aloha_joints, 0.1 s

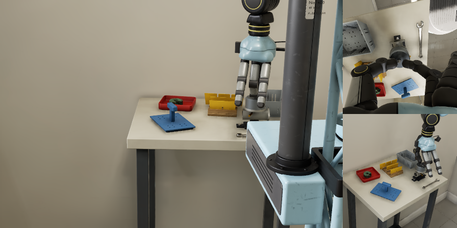R joints 30 37 52 116 -41 47 -113, 630 109 960, 0 0 -100, -94 34 0, 10, tips 0 -18 158, 30 125 156, 0 16 160, -30 125 157. Torso joints 504. Camera -935 483 1426, 95 -8 -31, -8 -100 1
[0.524, 0.653, 0.915, 2.017, -0.718, 0.825, -1.979, 0.07, 0.000, -0.018, 0.158, 0.030, 0.125, 0.156, 0.000, 0.016, 0.160, -0.030, 0.125, 0.157, 0.504]

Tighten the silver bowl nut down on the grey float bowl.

[0.522, 0.652, 0.913, 2.016, -0.716, 0.824, -1.972, 0.01, 0.000, -0.013, 0.158, 0.030, 0.125, 0.156, 0.000, 0.011, 0.160, -0.030, 0.124, 0.157, 0.504]
